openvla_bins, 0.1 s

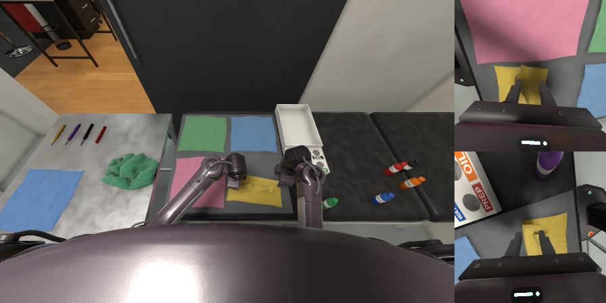R 233 128 719, 0 53 85, -23 83 -51, 36. L 29 124 722, 0 37 93, 14 -92 36, 36. Base. Camera 748, 0 -52 -85

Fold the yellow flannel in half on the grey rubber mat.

128 128 128 128 128 128 83 128 128 128 128 128 128 84 128 128 128
